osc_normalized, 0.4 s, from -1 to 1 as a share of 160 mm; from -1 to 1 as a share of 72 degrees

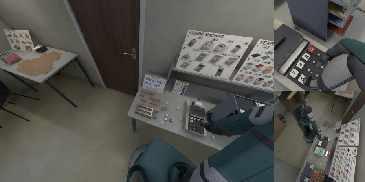R 479 -30 112, 22 53 -82, 38 -82 -43, 17, tips 24 25 125, 17 70 126, 6 43 75. Base. Camera -3 219 851, 46 36 -81, 62 -79 0

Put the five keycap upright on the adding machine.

[-0.108, -0.580, -0.131, -0.037, -0.232, -0.218, 0.56, -0.028, 0.004, 0.001, -0.011, -0.005, 0.001, 0.000, 0.000, 0.000, 0.000, 0.000, 0.000]
